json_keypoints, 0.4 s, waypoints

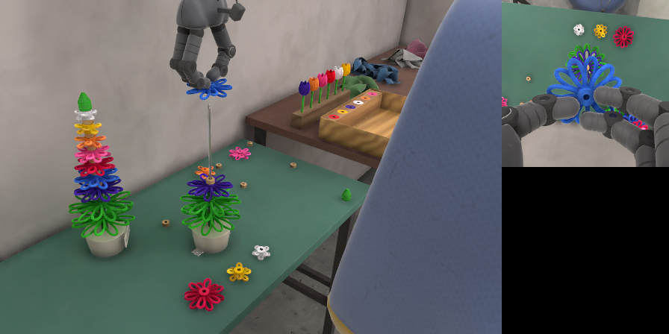R 580 90 393, -1 -1 -100, -26 97 -1, 7, tips 0 -18 159, 15 18 161, -15 5 157. Camera -119 553 674, 67 -56 -49, -63 -78 3
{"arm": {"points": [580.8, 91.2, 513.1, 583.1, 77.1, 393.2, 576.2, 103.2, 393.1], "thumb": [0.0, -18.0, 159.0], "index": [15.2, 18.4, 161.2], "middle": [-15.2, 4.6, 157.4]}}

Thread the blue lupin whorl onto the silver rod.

{"arm": {"points": [581.3, 91.2, 510.6, 582.7, 81.0, 390.6, 577.5, 100.3, 390.6], "thumb": [0.0, -13.7, 156.3], "index": [15.2, 9.5, 157.1], "middle": [-15.2, 5.1, 157.8]}}
